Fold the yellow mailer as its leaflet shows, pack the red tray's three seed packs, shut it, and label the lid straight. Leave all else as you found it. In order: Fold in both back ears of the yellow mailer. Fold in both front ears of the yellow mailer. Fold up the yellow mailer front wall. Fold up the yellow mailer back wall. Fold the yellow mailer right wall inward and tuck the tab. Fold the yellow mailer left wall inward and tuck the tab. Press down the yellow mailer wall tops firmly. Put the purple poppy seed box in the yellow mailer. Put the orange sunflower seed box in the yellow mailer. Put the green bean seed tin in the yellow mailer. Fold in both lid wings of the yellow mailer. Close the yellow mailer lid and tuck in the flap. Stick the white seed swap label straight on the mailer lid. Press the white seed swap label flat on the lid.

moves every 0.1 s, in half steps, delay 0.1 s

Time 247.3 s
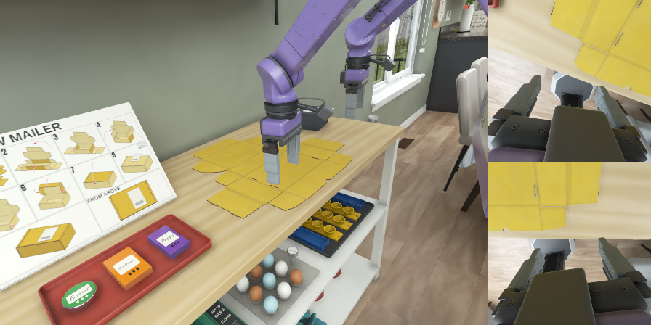C526 R579565472500600500553500585094e632460430 L515573397500600500553500585094e554469341

hold
R500494500 L500494500
R500480500e502482499 L500480500e500482500
R500462500e502464499 L500460500e502464499
R500446500e502448499 L500446500e502448499
R502444499e500446500 L502444499e500446500
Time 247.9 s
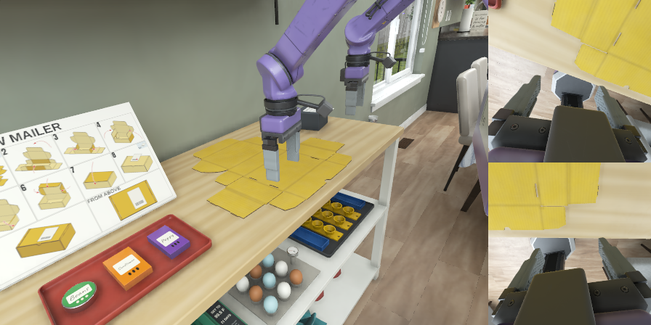C526 R579562472500600500553500585094e633458430 L515570397500600500553500585094e554467341

R502454499e496448502 L502454499e497450503
R500472500e496466502 L500472500
hold
hold
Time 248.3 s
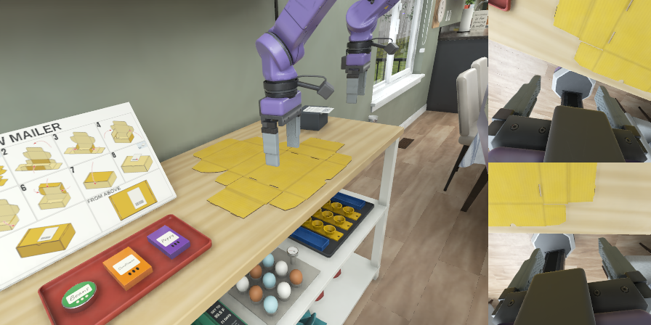C526 R579554472500600500553500585094e632449430 L515562397500600500553500585094e554458341

hold
hold
hold
B502500496
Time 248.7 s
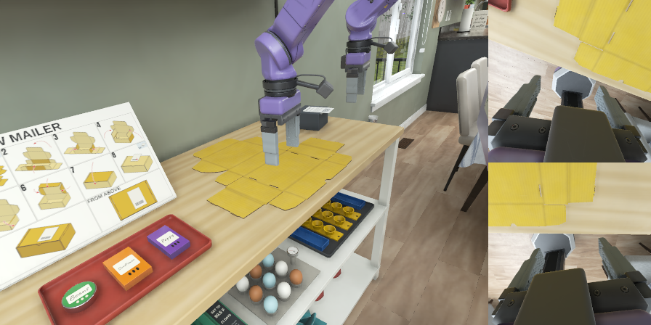C526 R579554472500600500553500585094e632449430 L515562397500600500553500585094e554458341

B509500483
B519499464
R500502504e495500493 L498502505 B529499446
Re494500492 L498504510 B534498438
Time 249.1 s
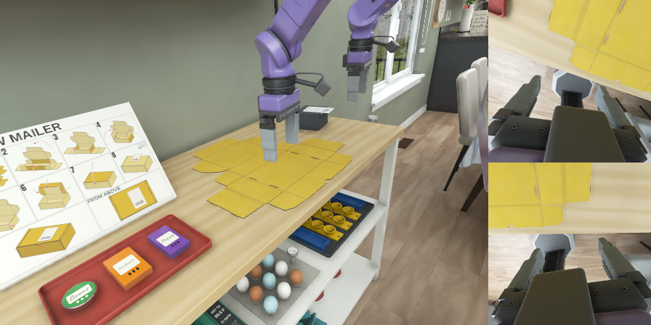C526 R582553475500600501557500582094e633449431 L514562403500600500557500582094e551458347

B534498438
B529499445
B520499463
B509500483
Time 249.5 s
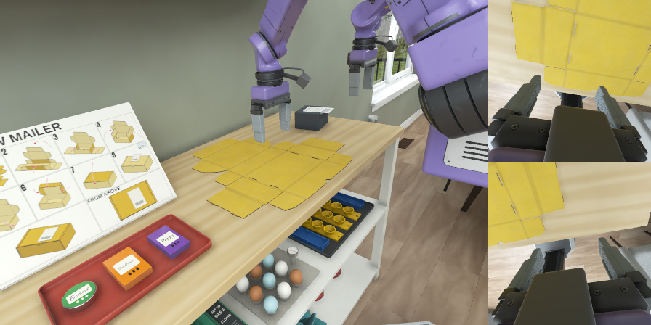C526 R591554492500600500570500572094e633449438 L512563432500600499570500572094e539458369

R501496493
Re508500508 L499498492
R498498496
L498500501
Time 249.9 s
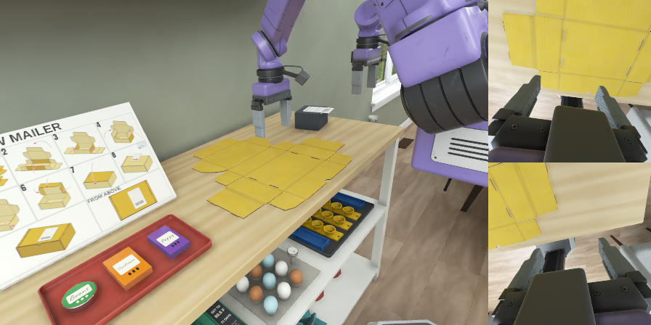C526 R593554493500600500572500569094e634449439 L513562436500600500572500569094e538458373

hold
hold
hold
hold
